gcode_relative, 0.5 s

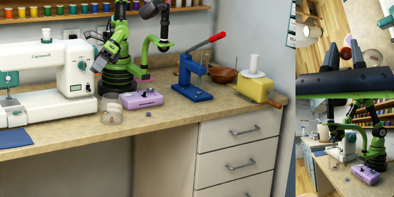R 219 273 219, 70 26 -67, -15 -86 -49, 26. Camera 904 1867 781, -46 -81 -36, -88 48 4

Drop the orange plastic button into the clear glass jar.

G91 G1 X-7.5 Y10.5 Z-17.7 A-9.5 B-4.6 C17.7 S16.4
